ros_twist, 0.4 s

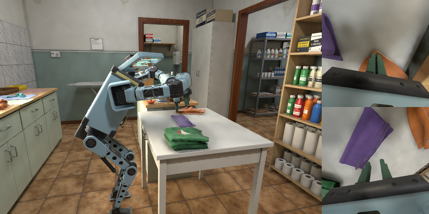R 563 -126 961, 14 -3 -99, 67 73 7, 27. L 560 100 850, 8 -2 -100, 19 98 -1, 3. Base. Camera 28 -1446 1291, 23 94 -25, 97 -24 1

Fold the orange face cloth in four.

right_twist: {linear: {x: 0.069, y: 0.088, z: -0.018}, angular: {x: -0.13, y: -0.04, z: 0.43}}
right_gripper: {position: 0.027}
left_twist: {linear: {x: -0.117, y: 0.009, z: 0.009}, angular: {x: 0.04, y: 0.07, z: -0.05}}
left_gripper: {position: 0.000}
cmd_vel: {linear: {x: 0.000, y: 0.000}, angular: {z: 0.000}}
